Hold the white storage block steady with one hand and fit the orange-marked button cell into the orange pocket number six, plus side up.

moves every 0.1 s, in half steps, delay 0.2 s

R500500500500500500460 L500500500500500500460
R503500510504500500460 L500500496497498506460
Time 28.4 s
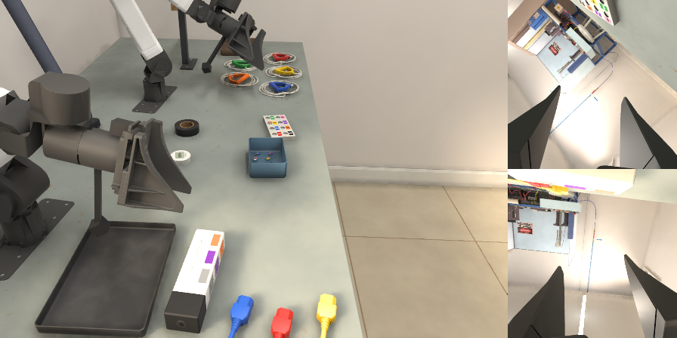C534 R483591368597523494499532595075 L511592519574528439535561571075

R509502529512500503460 L501502490492496513460
R517502560523502507460 L504502480487494527466
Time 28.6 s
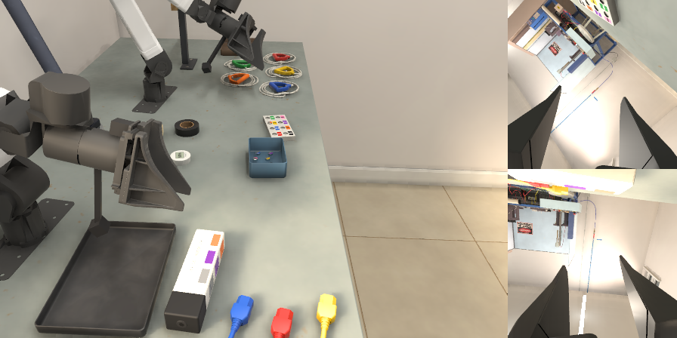C534 R483591369597523494499531595053 L511592519574528439536561571062

R528500592533502508476 L510502469481490540500
R536496611539502509500 L513500461478488550500
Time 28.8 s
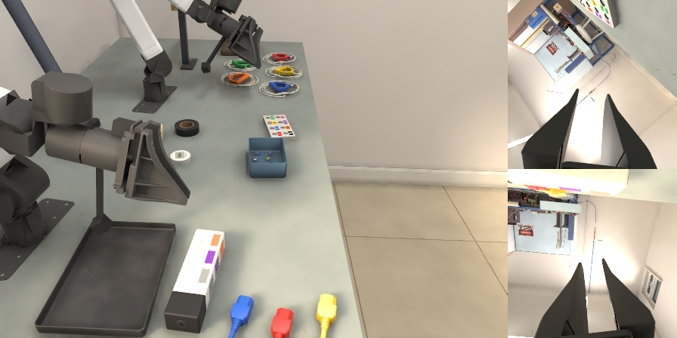C534 R484592371597525494498528596013 L511593518574530439532564570022

R541498617543504509500 L513502459478484554500
R542496622543506511500 L513504459479484556500
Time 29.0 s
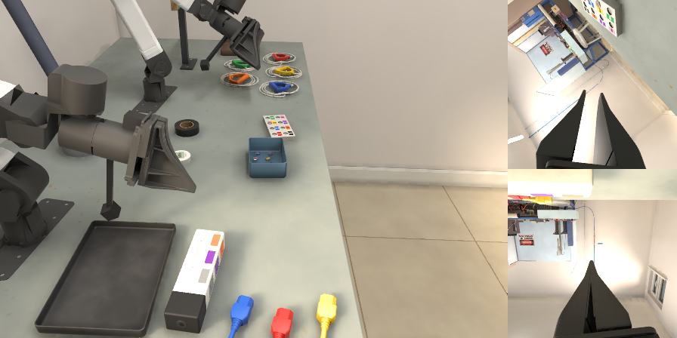C534 R486592379596528497498518598000 L511593515571535439522571567017

R544494624543506511500 L513506459481482556500
R544492626543508511500 L513508459483482556500
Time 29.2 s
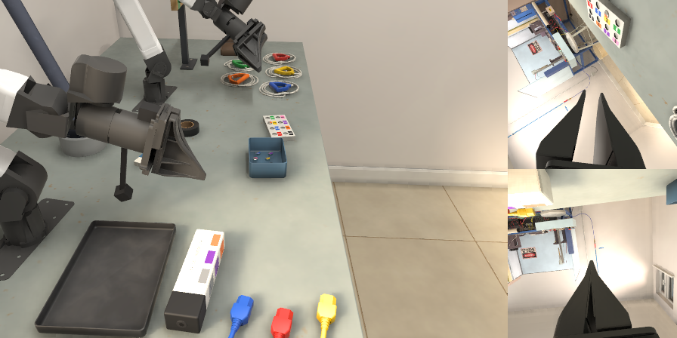C534 R489593389595532499499506600000 L512593511568542440507578562017

R544498626545508511500 L511510459487480557500
R542504628545510513500 L511512459489478557500
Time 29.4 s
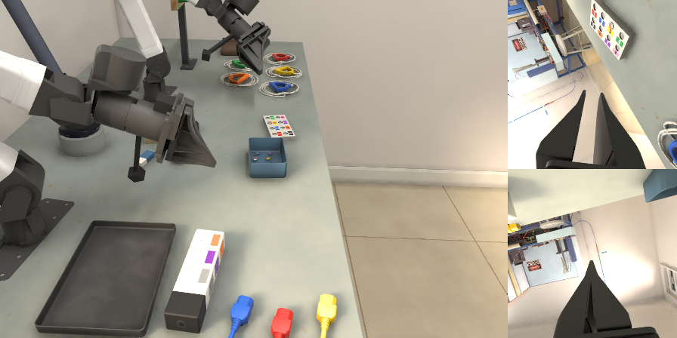C534 R492593399593536502501493600000 L513594508563549440491581558017

R539510629543510515500 L513514461493478558500
R539512629540510517500 L511516461495476558500
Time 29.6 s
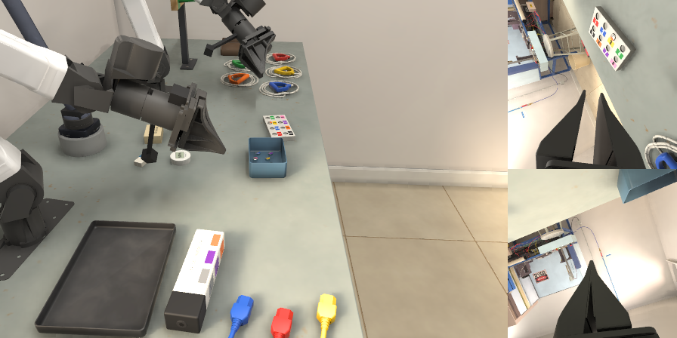C534 R496593409592539504504480598000 L514595504557557441474581553017

R538514627540512517500 L511516461497476558500
R538518623540514517500 L509518461502474557500
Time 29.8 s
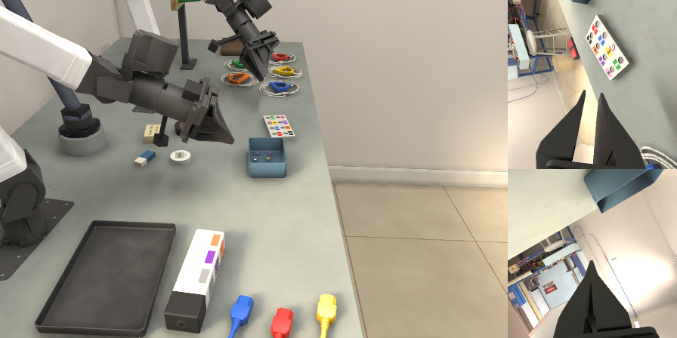C534 R498594417591541506507471596000 L514596502553563443462578550017

R537520619540516519500 L508522463506474555500
R539526619538516518500 L510524465510474555500
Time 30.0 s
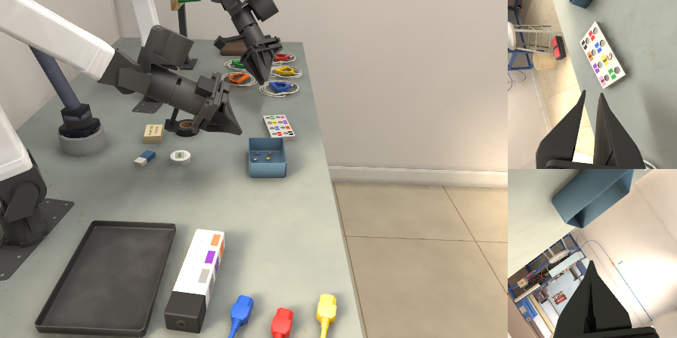C534 R502595430589545509512458590000 L515598498543572446442568545017

R539530619538516518500 L510526467512472554500
R538540621538518518500 L510528469516472552500
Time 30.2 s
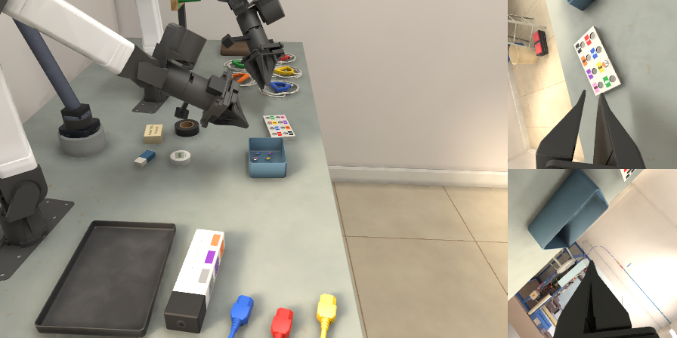C534 R505597440587549511519448583000 L515600495535579450429557541017

R535548619536520518500 L505532470520470551500
R530550606532518516500 L505536472527470549500
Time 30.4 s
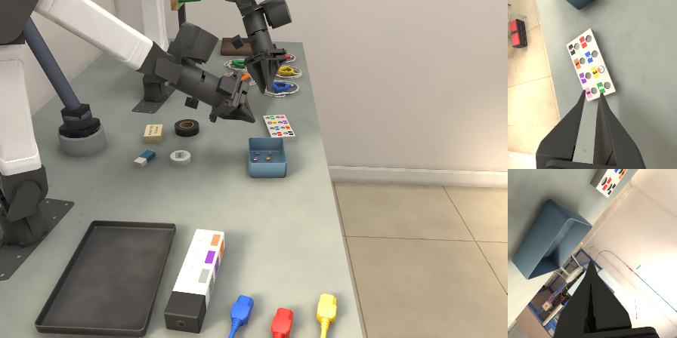C534 R509599450585552513525440576000 L516602492526586455418544536017

R524546585527516513500 L507536473531470546500
R518536554517512510500 L507532477530474540500
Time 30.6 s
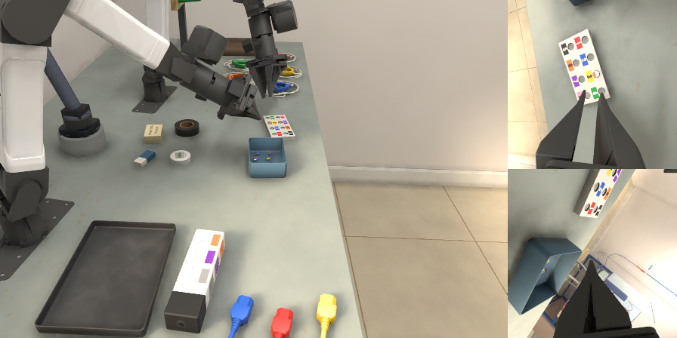C534 R512603460583554514532433567000 L516604490516591462409529531017

R509524529 L504528482527478531500
L501520490518486520500
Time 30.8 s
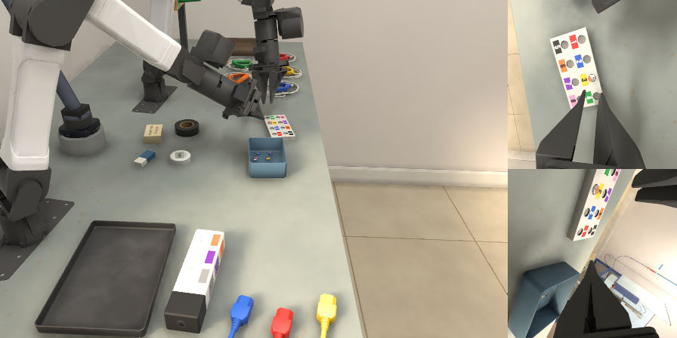C534 R514606467582556515538429560000 L517607487506596471404514525017

L503512494511492511500
R501504506
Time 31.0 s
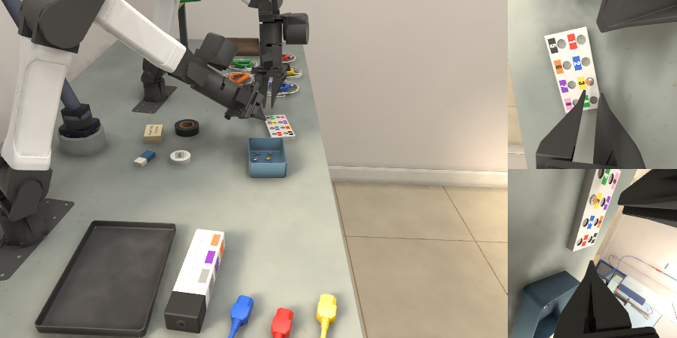C534 R515607468581557515539429558000 L517609486501597477402506521017

hold
hold
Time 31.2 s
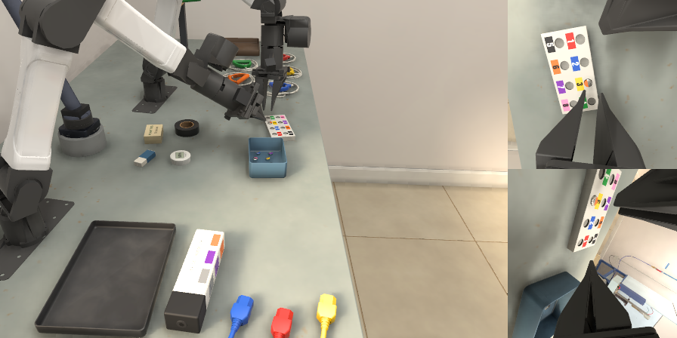C534 R515608469581557515540429558000 L517610486497598480402500518017

R509512507 L507508493
R523520511 L512518483500498502500
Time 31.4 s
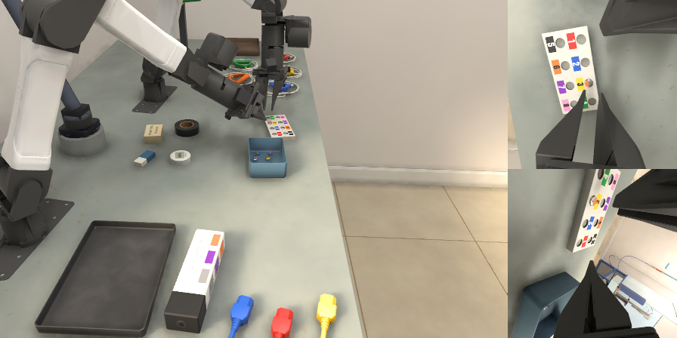C534 R515608469581557515540429558000 L517610486497598480402500517017

R532528516502502500500 L514526480498498504500
R534532518502500500500 L514528482
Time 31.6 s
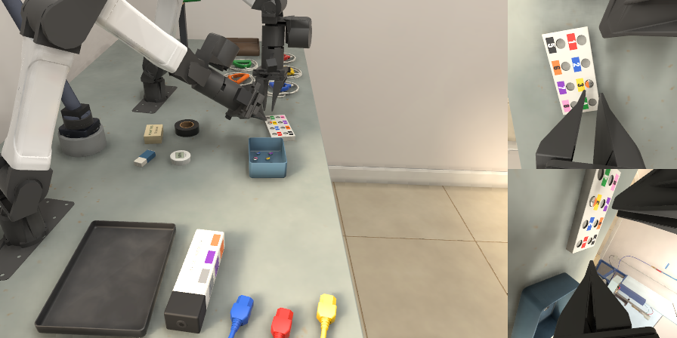C534 R516608469581557514540429558000 L517610485496598480402500517017

R536532518 L508528487500498504500
R538530518500500500500 L499528492500498504500
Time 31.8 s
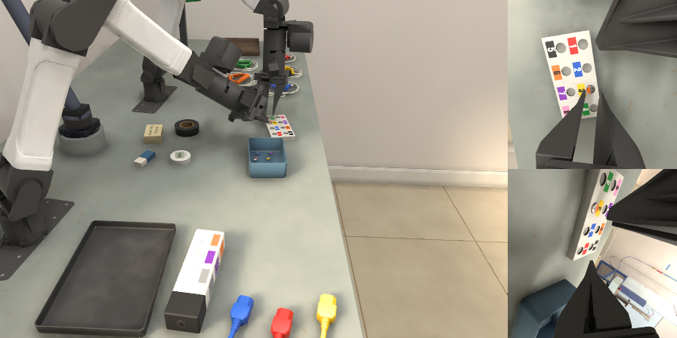C534 R517611470581557514540429558000 L518613484495598480401499517017

R529532513500500502500 L496524496500500504500
R513540506498500504500 L496514498500500502500
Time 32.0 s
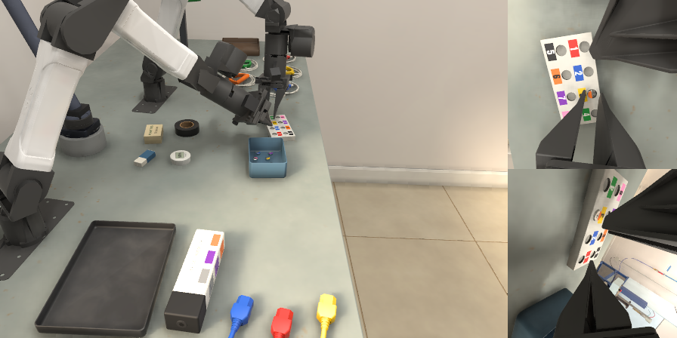C534 R520614472580558514541429558000 L518615483494598480401497516017

R495550493493500507500
R485560486489498511500
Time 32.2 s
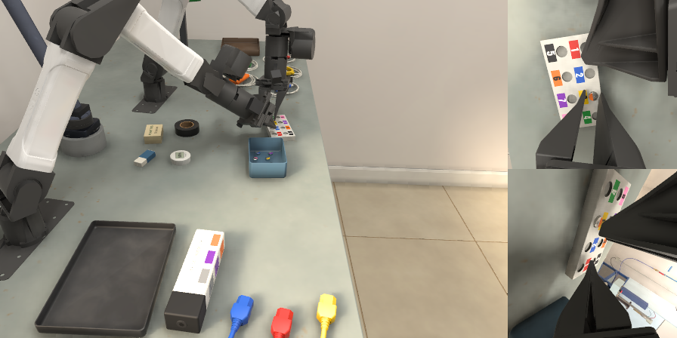C534 R522616473580558514541430558000 L518616483495598480401498516017

R475582475484498518500
R462604465477496524500
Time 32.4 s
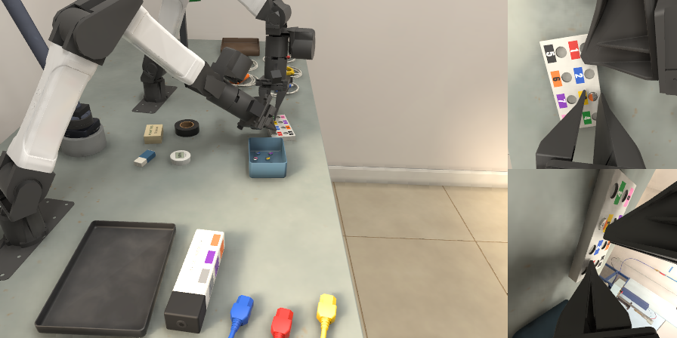C534 R522617473580558514541430558000 L518616483495598480401498516017

R458612461475496527500
R456612461
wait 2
L496514502504504502500
L495518506506508503500
L495520506506508505500
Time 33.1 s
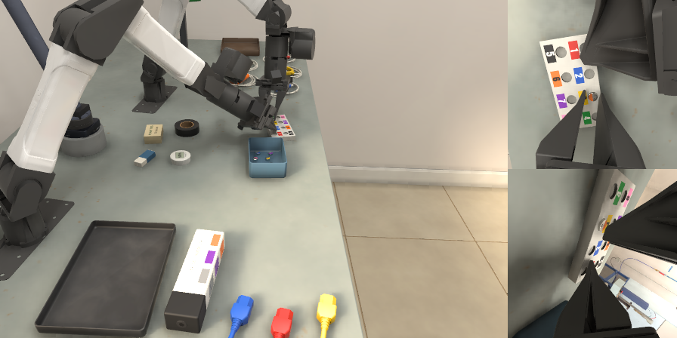C534 R522617473580558514541430558000 L518616483495598480401498516017

L496520502
L498516500
